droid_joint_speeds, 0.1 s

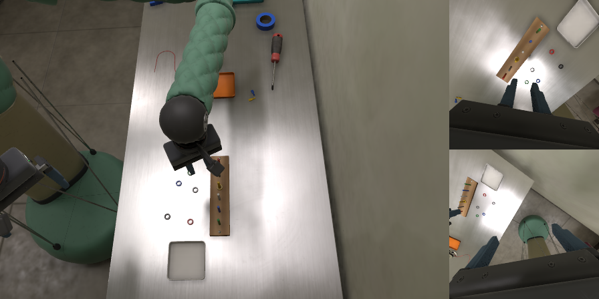R joints 150 6 -138 125 142 -42 66, 541 43 323, 0 0 -100, 0 -100 0, 110. L joints 43 60 -45 124 73 -104 33, 618 332 132, 0 0 -100, -34 -94 0, 29. Torso joints 733. Camera 941 170 905, -36 27 -89, 71 70 -7

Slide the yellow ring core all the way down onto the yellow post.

done
